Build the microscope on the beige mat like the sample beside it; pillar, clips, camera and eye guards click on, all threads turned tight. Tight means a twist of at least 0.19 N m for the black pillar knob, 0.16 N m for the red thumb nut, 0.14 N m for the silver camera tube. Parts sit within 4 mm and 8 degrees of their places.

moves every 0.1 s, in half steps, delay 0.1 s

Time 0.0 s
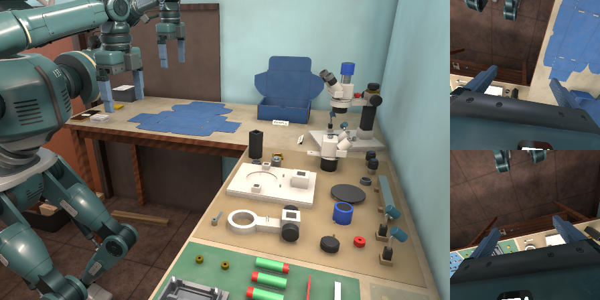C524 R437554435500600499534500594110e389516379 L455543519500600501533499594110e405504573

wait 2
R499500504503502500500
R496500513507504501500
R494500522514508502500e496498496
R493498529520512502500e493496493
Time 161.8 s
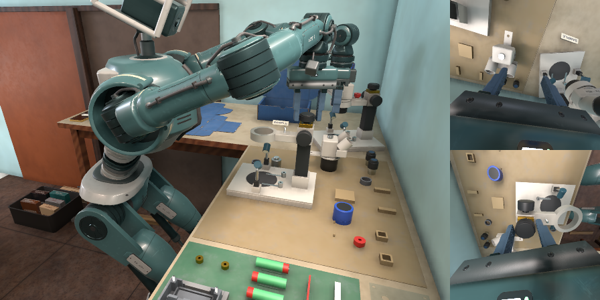C524 R551566439501600500400501493045e509523377 L585574489500600500524500597071e527523535

R500502500500380500500
R500500500499382501500e507518498
R500500500499382501500
R499500501501382501500e506514500
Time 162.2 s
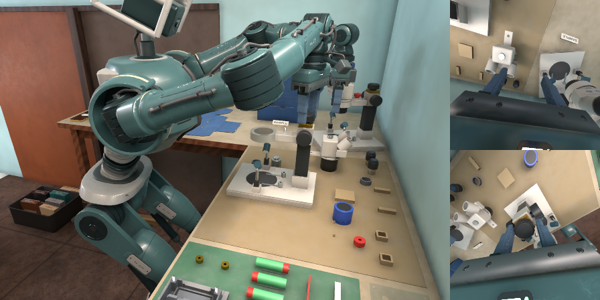C524 R551566439501600500453500412045e511529377 L585574489500600500524500597071e527523535

R500502500501382501500
R500500500500382500500e506514500
R500500500500382500500
R500500500500408500494
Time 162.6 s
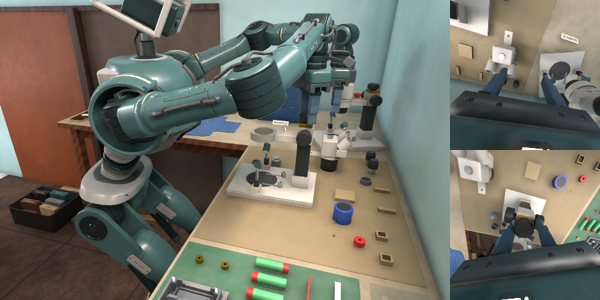C524 R551566439501600500538500407045e513532377 L585574489500600500524500597071e527523535

R500502500500454500500
hold
R501500499500500500494
hold
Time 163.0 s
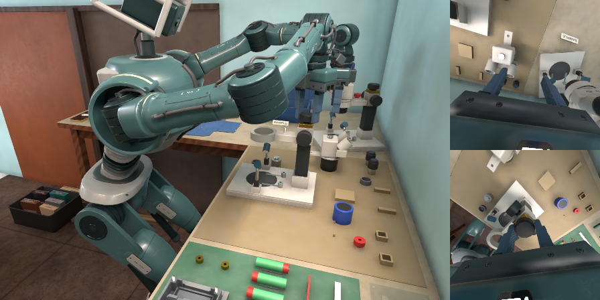C524 R551566439501600501565500424038e513533377 L585574489500600500524500597071e527523535

hold
hold
R501500499500502500494
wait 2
R501500499500548500500e494488497
R501500499500598500500e486464498
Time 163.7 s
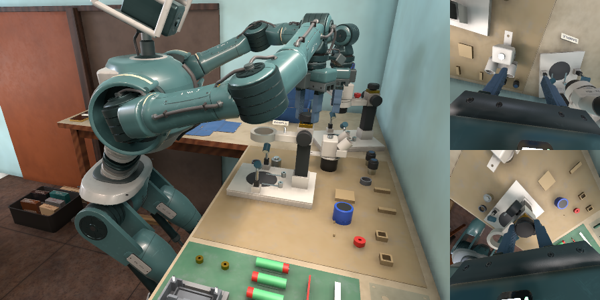C524 R551566439501600500554500416037e513532377 L585574489500600500524500597071e527523535

R501500499500616500500e483460498
R503500497500618500500
R503500497500620500500e490478499
R503500497499620499500
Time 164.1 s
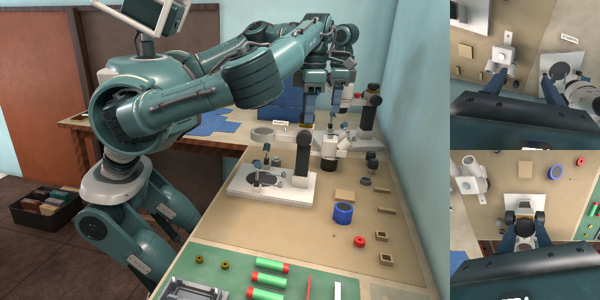C524 R551566440500600501471501404037e510526377 L585574489500600500524500597071e527523535

R501500496499618499500
R501500496499618499500e489478501
R501500496499618499500
R501500496499618499500e489476503
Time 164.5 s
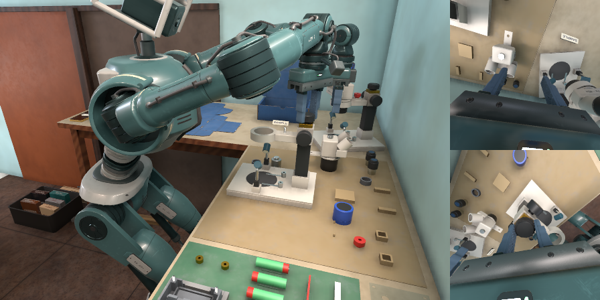C524 R551566440501600501413501450037e509523377 L585574489499600500524500597071e527523535

R501500496499618499500
R501500496499618499500e488474505
R501500496499618499500
R501500496499618499500
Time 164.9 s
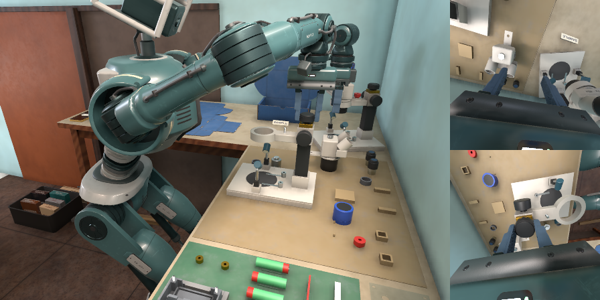C524 R551566440501600501410501544037e506517378 L585574489500600500524500597071e527523535

R501500496497620500500
R500500494497618500500
R498500496499618499500e486476506
R498500496499618499500
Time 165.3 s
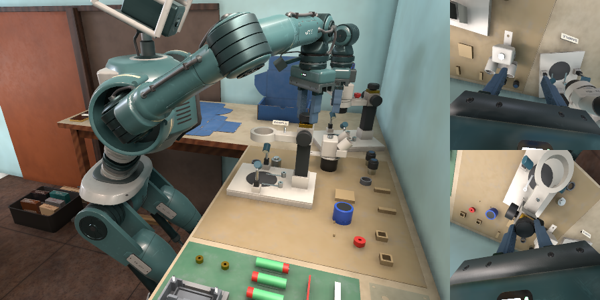C524 R551566440501600501465500594037e505515379 L585574489499600500524500597071e527523535

R500500497497618500500e485470514
R500500497499616501500
R500500497500616500500e484470515
R500500497499618499500
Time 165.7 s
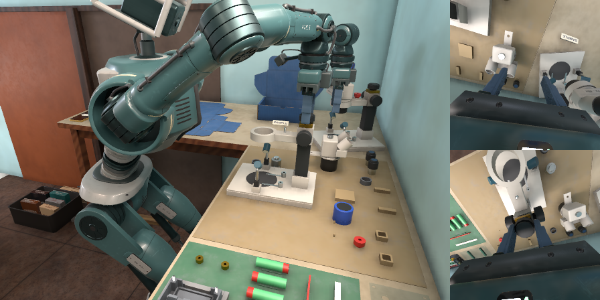C524 R551566439501600501549499587037e502509381 L585574489500600500524500597071e527523535

R500500497499620499500
R500500497500612500500
R499500499500572500494
R500500500500530500500
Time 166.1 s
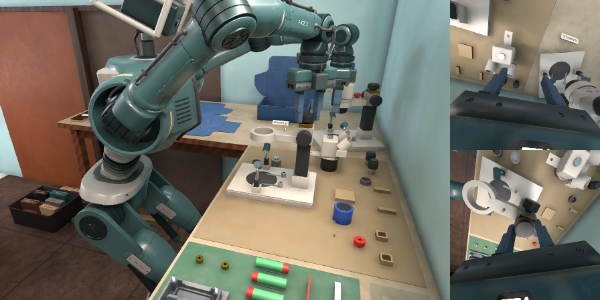C524 R551566439501600500596499526040e499504384 L585574489499600500524500597071e527523535

hold
hold
hold
hold
R500500500500522500500
